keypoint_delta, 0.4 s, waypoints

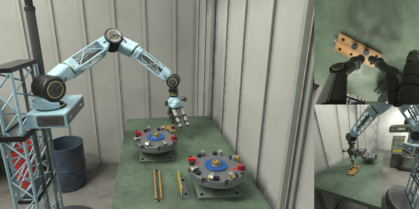R 97 651 1646, 1 100 0, 47 0 -88, 9, tips 0 -17 176, 30 119 162, 0 15 178, -30 125 157. Base. Camera 1595, -1 31 95, 100 3 0

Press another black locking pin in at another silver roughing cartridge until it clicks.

R499516497t500500500i500506495m500500499r500500500 B500500500
